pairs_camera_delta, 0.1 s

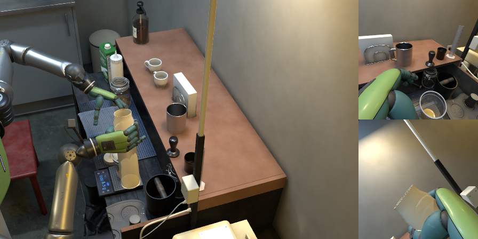R -150 11 1403, 47 -50 73, 87 11 -48, 13, tips 17 24 121, 22 58 121, 4 47 123, -12 50 119, -28 88 110. L -256 2 1650, 16 99 5, -97 16 -16, 96, tips 15 12 123, 21 -106 124, 4 -106 125, -13 -106 121, -28 -105 102. Camera 2243, 3 -74 -67

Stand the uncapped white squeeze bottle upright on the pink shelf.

R: position x=+3 y=-13 z=-24 rotation rx=+7.9 ry=-2.2 rz=+0.6 grip=-13 thumb thumb_x=+6 thumb_y=+53 thumb_z=-28 index index_x=-3 index_y=-21 index_z=-9 middle middle_x=+2 middle_y=-15 middle_z=-9 ring ring_x=+0 ring_y=-2 ring_z=-1 little little_x=+0 little_y=+0 little_z=+0 | L: position x=+11 y=+4 z=-35 rotation rx=-7.7 ry=-5.0 rz=-2.4 thumb thumb_x=+0 thumb_y=+0 thumb_z=+0 index index_x=+0 index_y=+0 index_z=+0 middle middle_x=+0 middle_y=+0 middle_z=+0 ring ring_x=+0 ring_y=+0 ring_z=+0 little little_x=+0 little_y=-1 little_z=+1
